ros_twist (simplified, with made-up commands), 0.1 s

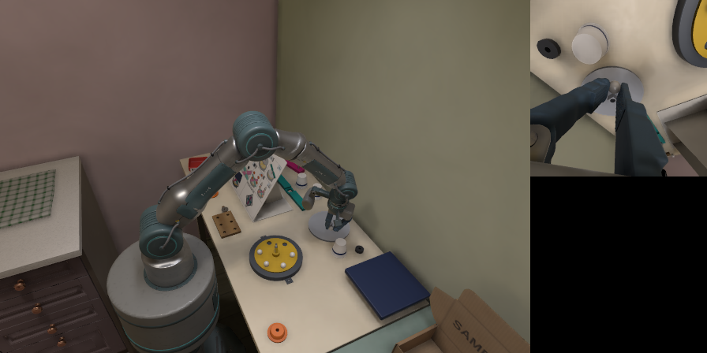R 617 120 86, -1 24 -97, -86 50 13, 16. Base. Camera 225 -744 1022, 13 78 -61, 99 -16 0

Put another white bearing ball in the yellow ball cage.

twist: {linear: {x: -0.169, y: -0.005, z: -0.001}, angular: {x: -0.14, y: 0.06, z: 0.63}}
gripper: {position: 0.000}
cmd_vel: {linear: {x: 0.000, y: 0.000}, angular: {z: 0.00}}
